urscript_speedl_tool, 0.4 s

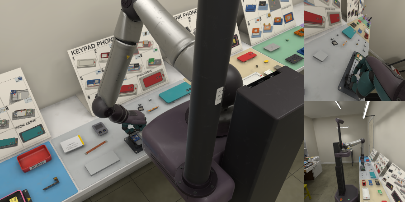R -83 865 813, 3 100 1, 83 -3 55, 0, tips 17 35 106, 19 55 108, 6 44 66, -10 41 59, -21 41 54. Base. Camera 904, -1 66 75, 100 2 0

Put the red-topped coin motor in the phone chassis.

speedl(in_tool([0.000, -0.007, 0.010, 0.02, 0.00, -0.02]), a=5)
rq_move(255)
set_thumb([0.000, 0.000, 0.000])
set_index([0.000, 0.000, 0.000])
set_middle([0.000, 0.000, 0.000])
set_ring([0.000, 0.000, 0.000])
set_little([0.000, 0.000, 0.000])
set_base([0.000, 0.000, 0.000])
